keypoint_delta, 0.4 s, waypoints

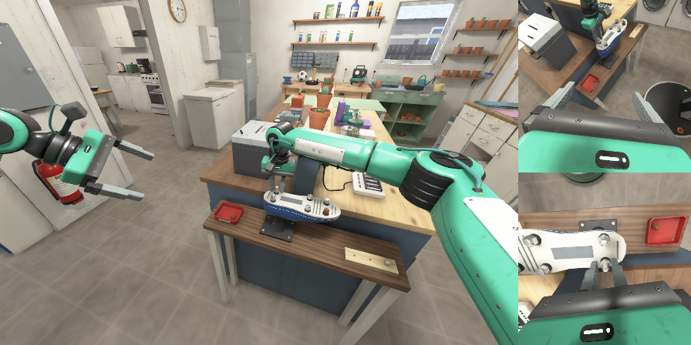R 67 427 533, 1 100 0, -98 1 22, 25. L -274 245 359, 68 65 34, 16 32 -93, 110. Base. Camera 618, 0 55 83, 100 0 0

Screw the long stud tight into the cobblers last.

R500500500475500505524500494 L500500500 B500500500
